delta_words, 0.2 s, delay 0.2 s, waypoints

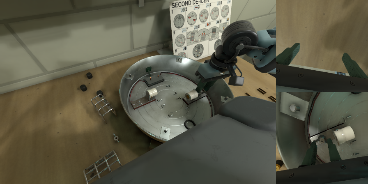R 265 357 300, 0 100 0, -96 0 -27, 28. L -465 264 -58, 1 100 0, 90 -1 43, 110. Base. Head -26 52. Camera 413, 0 78 62, 100 0 0

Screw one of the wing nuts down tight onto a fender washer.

R down 1 ccw 54 L right 0 tipleft 1 B500500500 E500500
